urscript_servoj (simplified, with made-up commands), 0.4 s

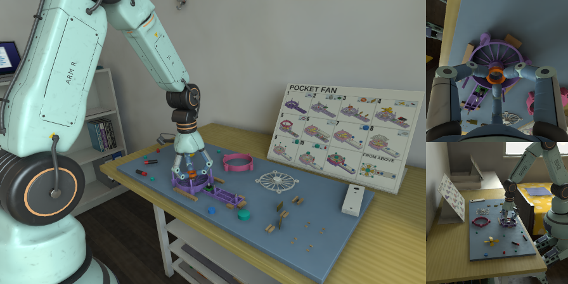R joints -9 12 123 -4 34 12, 367 59 47, 1 0 -100, 100 -1 1, 28, tips 0 -24 132, 18 11 131, -18 11 131. Torso joints 147. Base. Camera -111 -498 441, 67 64 -37, 67 -74 -6
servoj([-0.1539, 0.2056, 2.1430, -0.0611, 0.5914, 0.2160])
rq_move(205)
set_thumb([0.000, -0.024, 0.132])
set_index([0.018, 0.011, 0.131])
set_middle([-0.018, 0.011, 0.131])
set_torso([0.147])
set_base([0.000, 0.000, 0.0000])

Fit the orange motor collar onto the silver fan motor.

servoj([-0.1502, 0.2129, 2.1448, -0.0511, 0.5842, 0.2040])
rq_move(232)
set_thumb([0.000, -0.021, 0.131])
set_index([0.014, 0.008, 0.129])
set_middle([-0.014, 0.009, 0.129])
